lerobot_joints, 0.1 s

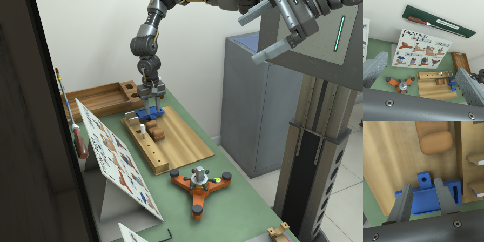R joints 64 84 -108 105 -48 -13 -146, 290 -561 75, 0 0 -100, 95 -30 0, 36. L joints 113 32 -70 129 -67 -8 -12, 482 26 591, 51 -65 -56, -57 -75 34, 110. Torso joints 919. Base. Camera 1062 406 843, -58 -59 -56, -71 71 -2
{"right_j1.pos": 64.4, "right_j2.pos": 83.8, "right_j3.pos": -107.7, "right_j4.pos": 105.5, "right_j5.pos": -48.3, "right_j6.pos": -13.2, "right_j7.pos": -145.6, "right_grip.pos": 32, "left_j1.pos": 113.0, "left_j2.pos": 31.9, "left_j3.pos": -69.7, "left_j4.pos": 128.9, "left_j5.pos": -66.9, "left_j6.pos": -8.4, "left_j7.pos": -11.5, "left_grip.pos": 100, "t1.pos": 919.1, "forward.pos": 0.0, "left.pos": 0.0, "turn_left.pos": 0.0}

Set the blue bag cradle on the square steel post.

{"right_j1.pos": 63.9, "right_j2.pos": 83.4, "right_j3.pos": -107.9, "right_j4.pos": 104.9, "right_j5.pos": -47.5, "right_j6.pos": -13.3, "right_j7.pos": -145.8, "right_grip.pos": 32, "left_j1.pos": 112.9, "left_j2.pos": 31.9, "left_j3.pos": -69.7, "left_j4.pos": 128.9, "left_j5.pos": -66.8, "left_j6.pos": -8.4, "left_j7.pos": -11.6, "left_grip.pos": 100, "t1.pos": 919.1, "forward.pos": -0.1, "left.pos": 0.0, "turn_left.pos": 0.0}
